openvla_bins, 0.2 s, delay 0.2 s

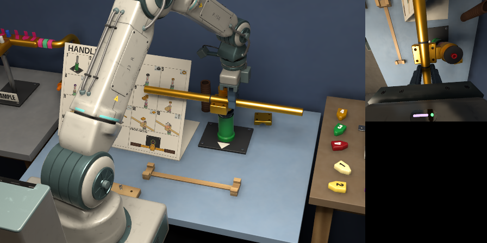R 142 -57 1470, 6 78 63, 32 -61 72, 22. Base. Camera 1860, -6 -78 -63

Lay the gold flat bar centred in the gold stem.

128 128 128 128 128 128 87 128 128 128
